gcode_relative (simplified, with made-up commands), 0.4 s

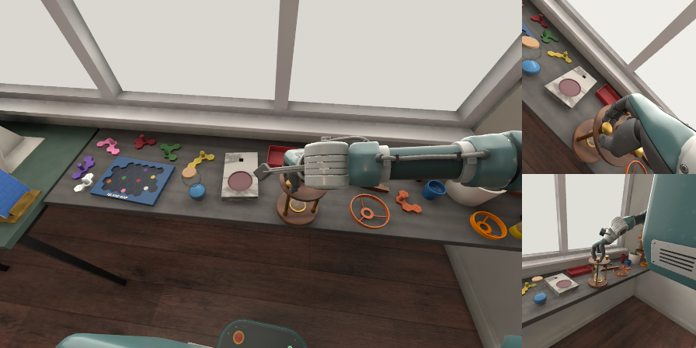R 465 -7 197, 0 0 -100, 96 29 0, 19, tips 17 27 124, 24 62 125, 7 61 125, -10 40 62, -21 39 56. Base. Camera 126 11 672, 59 11 -80, 18 -98 0

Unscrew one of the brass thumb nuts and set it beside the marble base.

G91 G1 X-0.7 Y0.6 Z-0.9 A0.1 B0.4 C38.7 S3.7
M100 (thumb) -1.3 0.4 0.8
M100 (middle) -1.0 -0.9 0.7
M100 (ring) 0.1 -0.2 -2.5
M100 (little) -0.6 0.5 -3.0
